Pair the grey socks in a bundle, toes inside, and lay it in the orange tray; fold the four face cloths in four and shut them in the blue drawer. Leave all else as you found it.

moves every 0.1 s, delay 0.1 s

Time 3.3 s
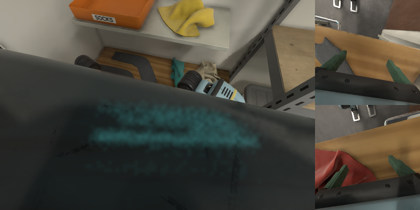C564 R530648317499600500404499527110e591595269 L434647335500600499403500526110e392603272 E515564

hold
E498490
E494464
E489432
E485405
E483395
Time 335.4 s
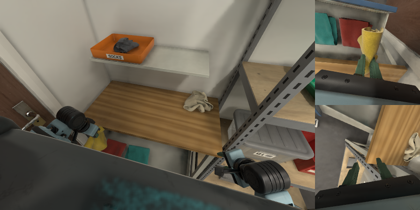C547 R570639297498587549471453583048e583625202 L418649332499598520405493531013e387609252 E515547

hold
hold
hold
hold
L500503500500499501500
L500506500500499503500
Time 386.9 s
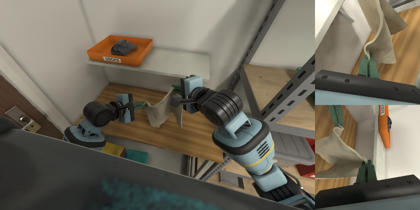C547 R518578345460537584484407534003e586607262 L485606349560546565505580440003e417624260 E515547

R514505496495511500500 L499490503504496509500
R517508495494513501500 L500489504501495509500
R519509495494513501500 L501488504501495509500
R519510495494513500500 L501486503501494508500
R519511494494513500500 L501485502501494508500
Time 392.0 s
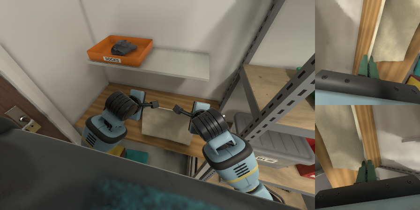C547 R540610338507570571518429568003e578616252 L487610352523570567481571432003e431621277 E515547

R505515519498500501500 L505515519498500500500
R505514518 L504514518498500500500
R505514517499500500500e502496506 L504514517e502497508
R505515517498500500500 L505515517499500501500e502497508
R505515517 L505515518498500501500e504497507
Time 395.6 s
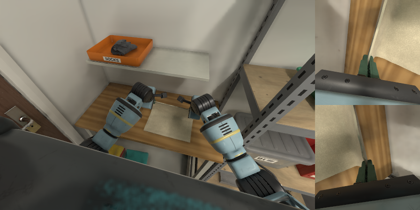C547 R547635363502583556522445581003e576608263 L494635377519584551478555419003e441614290 E515547

R494502477493500501500 L494503479493500502500
R494503478493500501500 L494502480493500502500
R494506480493500502500 L494506480493500502500
R494510480493501502500 L495510480493500502500e494503494
R494513480493501502500 L495512481493500502500
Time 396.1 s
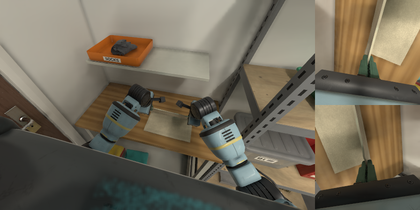C547 R544638351500590544524457587003e575612259 L491638366516590540476543413003e438616287 E515547

R494514481493500502500 L495514482493500502500
R495516481493500502500e502505493 L495516482493500502500
R496515482493500502500 L496515483493500502500
R496516483493500502500 L496516484493500502500
R495515484493500502500 L496516485493500502500
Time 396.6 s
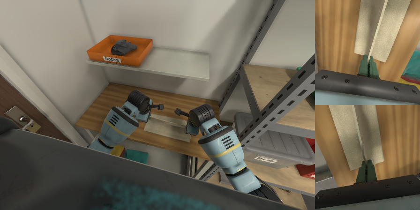C547 R541646341496594533525469592003e574615255 L488646356513595528475531408003e437618283 E515547

R496515486494500501500 L496515486494500502500
R497512489495500501500 L497512490495500501500
R498509492496500501500 L498509493496500501500
R499507494 L498507495
R500504497499500500500
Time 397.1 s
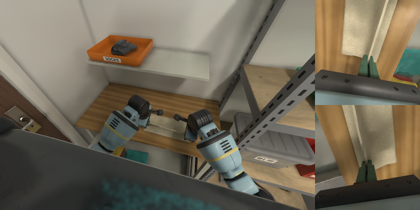C547 R539652335494597525526477594003e573617252 L487652351511597521474523406003e437620280 E515547

R500501499
hold
hold
R501497503 L501497503
R502493507 L502494507
R503491510501500500500 L503491510501500500500
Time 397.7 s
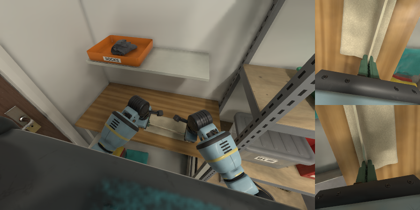C547 R540652336494597525526477594003e573616254 L487651352511597521474523406003e437619282 E515547

R503491511 L503491511
R503492509501500499500 L502492510501500500500
R502495507502500499500 L502494508501500500500
R501499503501500500500 L501499504
R500503498499500500500 L500503500
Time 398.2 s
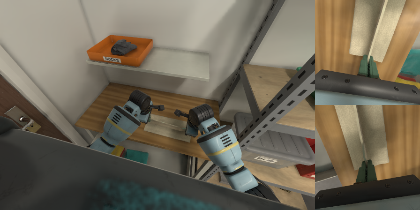C547 R541648340495596527525475593003e573614256 L488648357511597523474525407003e439617285 E515547

R499507495498500500500 L498507496499500500500
R498509493 L498509494498500500500
R498509493499500501500 L498509494
R499507495 L499507496499500501500
R500503498499500500500
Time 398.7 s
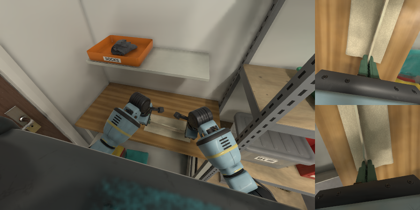C547 R540652337494597525526477594003e573616254 L488652354511597521474523406003e439619283 E515547

hold
hold
hold
R499498498500500500540 L499498497500500500540
R499494495500500500540 L498494495500500500540
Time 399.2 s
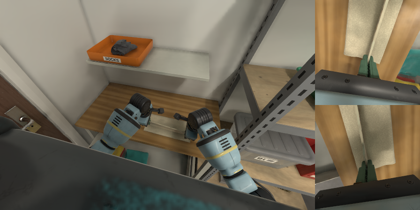C547 R540652337494597525526477594008e573616254 L488652354511597521474523406012e438619282 E515547

R499490494500500500540 L498489495500500500536e495499501
R500486495 L497485495
R500483495e505498503 L497483496
R501481495 L498482497499502501500
R502481496 L500482499499506504500
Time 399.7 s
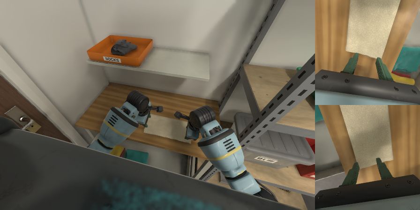C547 R540644334494597525526477594048e574615254 L486644351510597520473522406048e437618283 E515547

R502482497501500500500 L501483501500510506500
R502486496502500499500 L503487501500511507500
R503488494 L504488501500511507500
R503492493502500500500 L505492501501511507500
R504496492502500500500 L506495501501512506500
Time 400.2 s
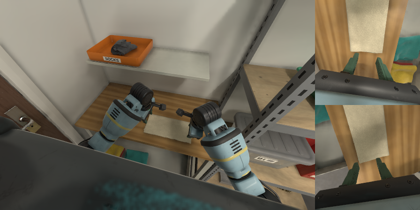C547 R541636331495596528525474593048e576616253 L488636352502598520452518414048e438614290 E515547

R506499489502500499500 L508497501501513504500
R507499486502500499500 L510497501502513503500
R508500483503500499500 L511498500502513502500
R509500480503500499500 L512498500502513502500
R509500479502500499500 L511499500502512502500
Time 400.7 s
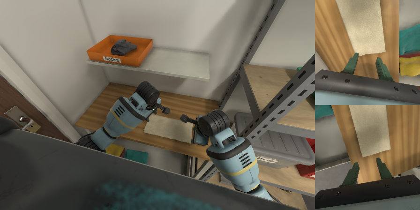C547 R545636322497594533525469592048e580619244 L493635352501597522431517429048e439611294 E515547

R509500480502499499500e514504480 L511499500502512502500
R509500481503497499500e516502481 L511500500502512503500
R509500481503495498500 L510500501502511503500
R509501482503492496500 L509501500502510502500
R508501483503490495500 L509499500502509501500
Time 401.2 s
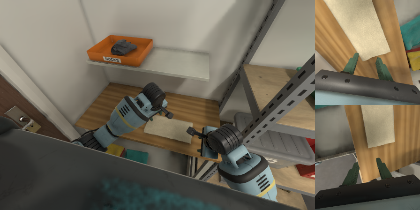C547 R551636312498592538516463591048e589621234 L499635352502597526417516447048e440609296 E515547

R508501483503489494500 L508499500502508501500
R508501483503488494500 L508500500502508502500
R508502483502488495500 L508500500502508502500
R508502483502488495500 L508500500502508502500
R507502485503490495500 L507500500502507502500
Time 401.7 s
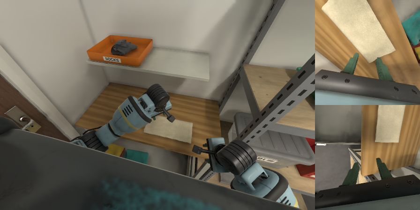C547 R555636302498590543492457590048e599619224 L503635352503596529409515461048e441608298 E515547

R506502488503492496500 L505500501502506501500e498496504
R504501491501494497500 L503500500501504501500
R503500494501496498500 L502500500501503500500
hold
R501500499500499500500
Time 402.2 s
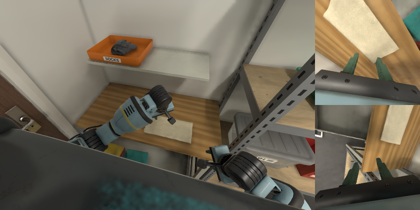C547 R557637298498589546481455587048e605616218 L505635353504595531406515468048e441607299 E515547

R500500500
hold
hold
B500495500
B500487500
B500480500
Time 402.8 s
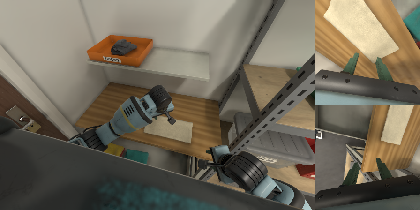C547 R558637298498589545480455587048e607616218 L506635353505595531406515468048e442607298 E515547

L503499499500500501500 B500480500
B500485500
hold
hold
hold
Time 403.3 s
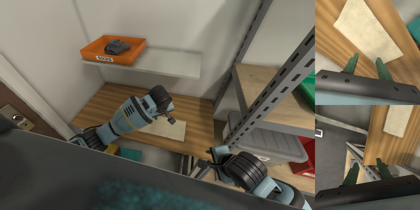C547 R557637298498589546480455587048e604616219 L505635353503595531406514468048e440607299 E515547

hold
hold
hold
hold
L500500500
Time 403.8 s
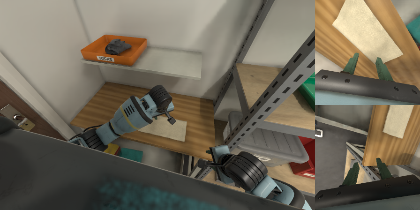C547 R557637298498589546480455587048e605616219 L505635353504595531406514468048e441607299 E515547

L504500500500502501500
L508500500501504502500
L514501499501507503500
L518503499501510504500
L520505499501511504500
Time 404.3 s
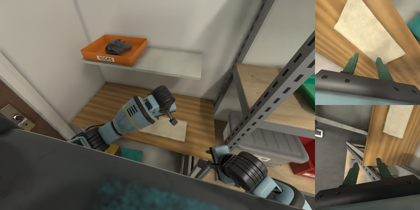C547 R557637298498589546480455587048e605616219 L510635352503595532403511476048e445606300 E515547

L522507498501512504500
L524508497501513505500
L523509496501513505500
L523510497501512505500
L523512496500512506500
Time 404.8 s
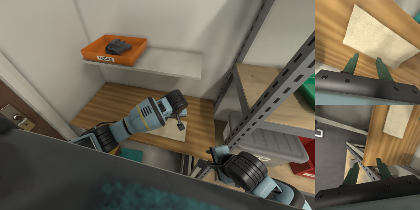C547 R557637298498589546480455587048e605616219 L522640351502595533400502500048e454603302 E515547

L523513496500512506500
L522516495500511506500
L519516496501510505500
L516514497501509504500
L511511497500506503500
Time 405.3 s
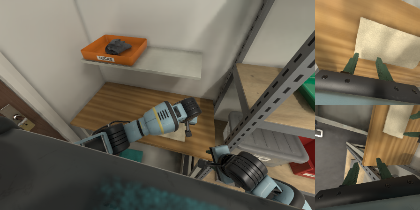C547 R557637298498589546480455587048e605616219 L534648349498594533403491521048e465600301 E515547

L508507497500504502500
L503503499
hold
L500500500
hold
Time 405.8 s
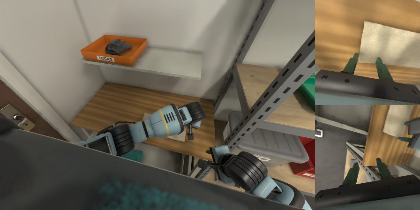C547 R557637298498589546480455587048e605616219 L537650348498594533404488526048e467599300 E515547

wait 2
L500502500
L500505500
L500507500
L500509500
L500511500
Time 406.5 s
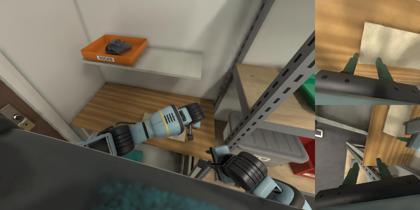C547 R557637298498589546480455587048e605616219 L537653348498594533404489526048e468600300 E515547

L500512500
L500511500
L500510500
L500507500
L500504500
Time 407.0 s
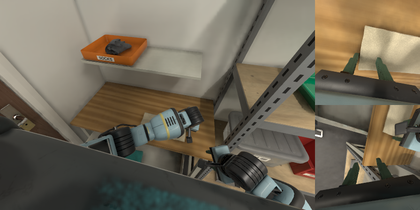C547 R557637298498589546480455587048e605616219 L537659348498594533404489526048e468601298 E515547

hold
L500501500
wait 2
L499500500500500500497
L499500501
L499500501500500501497
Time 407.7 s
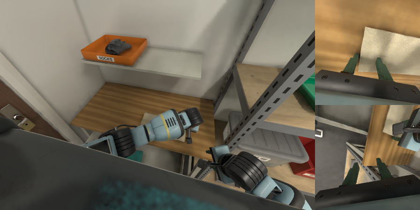C547 R557637298498589546480455587048e605616219 L537659348498594533404488526045e468601298 E515547

L498500501
L498500500500500500497
L498501500500500500500
L499501501500500501497
L499500501e499497503
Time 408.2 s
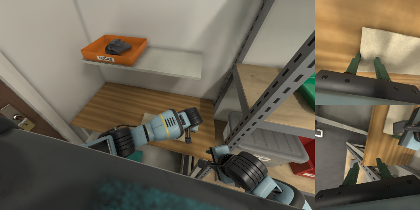C547 R557637298498589546480455587048e605616219 L536659348497594533404487526036e468601298 E515547

L499500501500500500497
L498500501500500500500
L498500500500500500497
hold
L499501500500500501497
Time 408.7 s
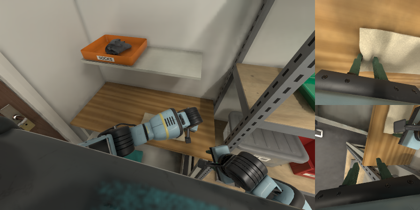C547 R557637298498589546480455587048e605616219 L535659349496594533404487526030e467601299 E515547

hold
L499500501500500501497
L498500501
L498500500500500500497
L498501500
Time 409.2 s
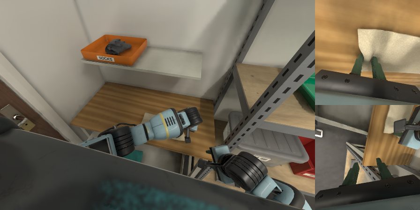C547 R557637298498589546480455587048e605616219 L534659349495594533405485526021e467601299 E515547

L499501500500500501497
L499500501
L499500501500500500497
L498501501501500500500
L498501500501500501497
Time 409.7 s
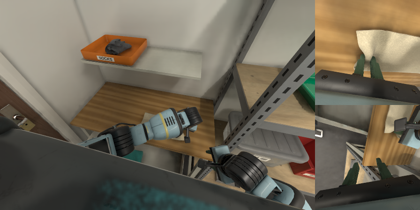C547 R557637298498589546480455587048e605616219 L534659349494594534405485526016e467601299 E515547

L498501500
L498501501500500500497
hold
hold
hold
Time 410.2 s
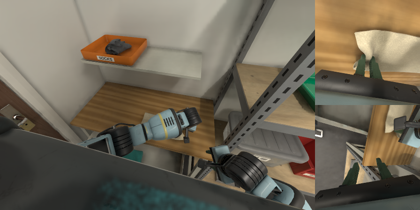C547 R557637298498589546480455587048e605616219 L533659349493594534405484526012e467601299 E515547

L499501500500500501496
hold
hold
L500498500500500499500
L499494500500500498497
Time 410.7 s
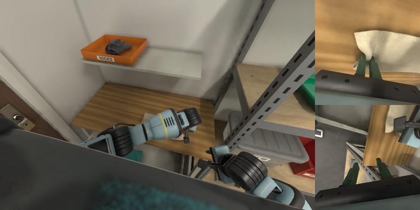C547 R557637298498589546480455587048e605616219 L533659349493594534405483526011e466601299 E515547

L498490500500500498500
L498487499500500497500
L497484499500500496500
L496484500500500496500
L494484501500500496500
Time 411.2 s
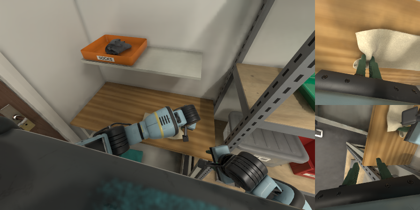C547 R557637298498589546480455587048e605616219 L531652349499594535404489526010e461602301 E515547

L493485501500500496500
L492485502500500496500
L490487503500500496500
L491488503500500496500
L491490502500500497500
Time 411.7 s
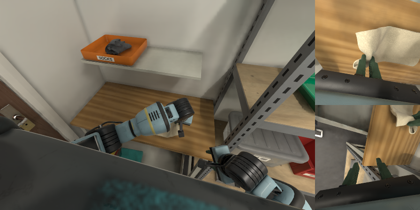C547 R557637298498589546480455587048e605616219 L527644350506593535403497526010e452603302 E515547

L493493502500500498497
L496496502500500498500
hold
hold
hold
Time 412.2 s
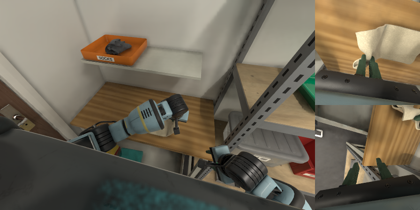C547 R557637298498589546480455587048e605616218 L525641351510593535403500526010e450603302 E515547

hold
hold
L497498500499500499500
L494496501499500498500
L490495503499500497500e485499503
L487494504499501495500
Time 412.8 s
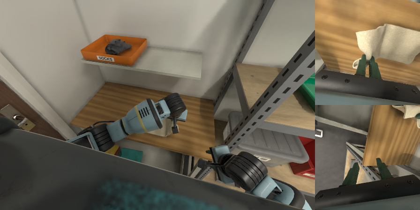C547 R557637298498589546480455587048e605616218 L522640351512593534403503526010e446603303 E515547

L484493505498500494500
L483494504498500493497
L483496504498500493500
L483498505498500493500
L483500505498500494500
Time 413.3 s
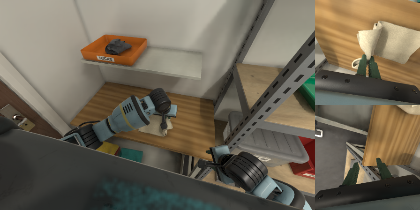C547 R557637298498589546480455587048e605616218 L513637354524592531405517526008e434604301 E515547

L482502505498500494500
L482504505497500494500
L482505505497501494500
L483506505498501494500
L483507505498500493500
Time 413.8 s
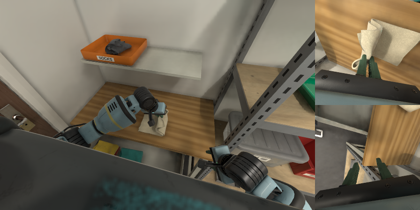C547 R557637298498589546480455587048e605616218 L503639356535590527408529525008e423605298 E515547

L483508504497500494500
L484508504497500494500
L485510504497500494500
L485512504497501495500
L487513504497501495500
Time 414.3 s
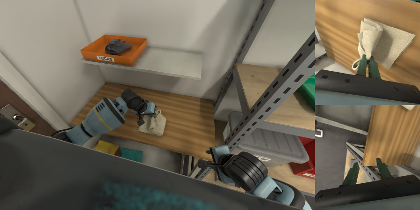C547 R557637298498589546480455587048e605616218 L494644358545587521412540524007e415606294 E515547

L487514504498500495500
L487515503497501495500
L487514503497501495500
L489512504497501496500
L491511503497501497500
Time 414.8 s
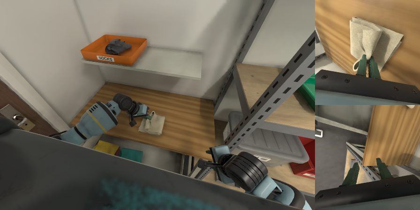C547 R557637298498589546480455587048e605616218 L488652360553583516416549523007e411607291 E515547

L494507502
L496505501499501499500
hold
L499501500
hold
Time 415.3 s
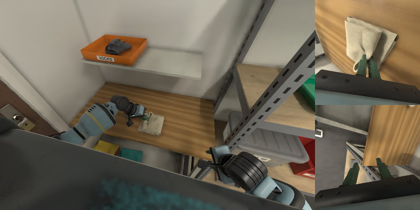C547 R557637298498589546480455587048e605616218 L485654361555582514418552523007e411607291 E515547

L500500500
L500500500500500501523
L499500500500500502500
L497500501501500504500
L495499502503499506500
L493499502504499509500
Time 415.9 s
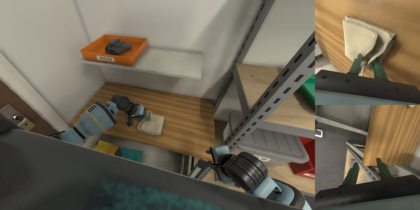C547 R557637298498589546480455587048e605616218 L484654361550585516414546523030e411606291 E515547

L491500502504500511500
L489499503504500511500
L486499503504499511500
L484499502504499512500
L483498501504499511500
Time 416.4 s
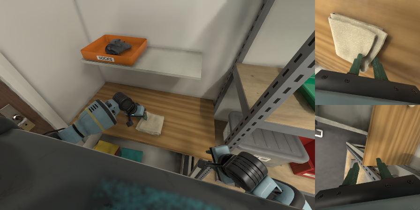C547 R557637298498589546480455587048e605616218 L477653363531592523406525525030e409604293 E515547

L485496500505500510500
L486492499505500509500
L488488499505499508500
L494486498504499505500
L499486497503500502500
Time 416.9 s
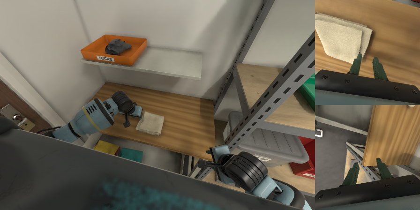C547 R557637298498589546480455587048e605616218 L471648362516593532404508526030e405602293 E515547

L503487496502500501500
L505488497502500501500
L505491498502500501500
L504495498
L502498499
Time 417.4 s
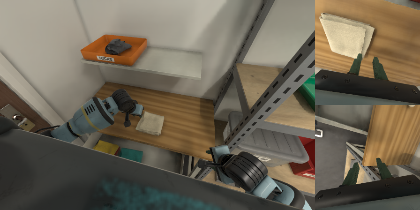C547 R557637298498589546480455587048e605616218 L473643361515592535404506526030e405601294 E515547

hold
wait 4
L500501499
hold
hold
hold
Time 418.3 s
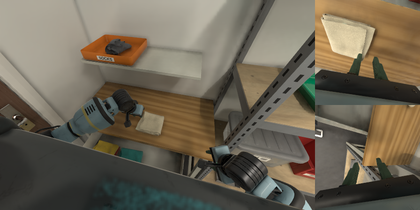C547 R557637298498589546480455587048e605616218 L473643360515592535404506526030e405602294 E515547

L505500500500500501523
L510499499499500502500e510498507
L516499498498499504500e516499510
L521499498498499505500
L525501496497499505500
